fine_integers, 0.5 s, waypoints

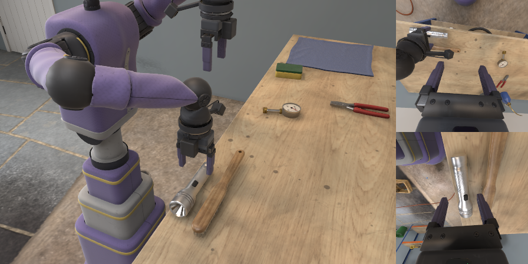R 374 -127 72, 0 0 -100, 100 1 0, 56. L 357 7 267, -1 0 -100, 0 100 0, 68. Camera 627 -645 567, -35 74 -58, 90 43 -1
37352,-12697,7220,-22081,-22314,45,5643,35733,735,26711,-39,-31359,71,6800

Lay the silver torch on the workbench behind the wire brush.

37528,-12720,1829,-21983,-22043,-362,4643,35733,736,26706,-41,-31354,71,6800
